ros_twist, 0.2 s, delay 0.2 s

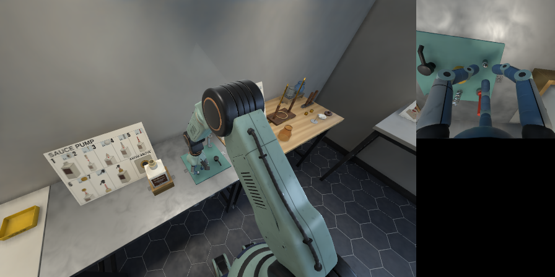R 482 106 72, -1 0 -100, 18 98 -1, 28, tips 0 -22 146, 19 11 146, -19 11 147. Base. Camera 48 186 794, 64 -21 -74, -31 -95 0

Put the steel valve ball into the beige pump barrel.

twist: {linear: {x: -0.002, y: 0.000, z: -0.018}, angular: {x: 0.00, y: 0.00, z: 0.00}}
gripper: {position: 0.028}
thumb: {thumb_x: 0.000, thumb_y: 0.000, thumb_z: 0.000}
index: {index_x: 0.000, index_y: 0.000, index_z: 0.000}
middle: {middle_x: 0.000, middle_y: 0.000, middle_z: 0.000}
cmd_vel: {linear: {x: 0.000, y: 0.000}, angular: {z: 0.00}}
